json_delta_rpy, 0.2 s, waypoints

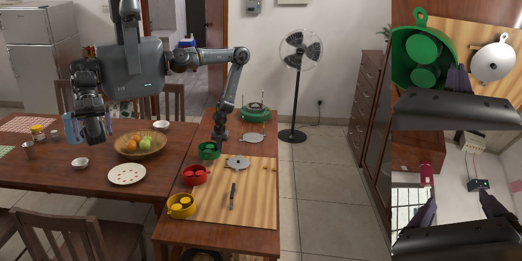R 674 -225 621, 78 0 -62, 0 100 0, 94. L 91 447 93, 0 0 -100, 54 84 0, 4. Base. Camera 1742 -196 1144, -85 26 -46, 31 95 -3

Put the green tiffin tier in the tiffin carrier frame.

{"right": {"position": {"x": -0.1, "y": 0.1, "z": -0.1}}, "left": {"position": {"x": -14.2, "y": 31.0, "z": 27.0}, "rotation": {"roll": -0.2, "pitch": 0.5, "yaw": -5.5}, "grip": 0.00}, "base": {"forward": 0.0, "left": 0.1, "turn_left": 0.0}}
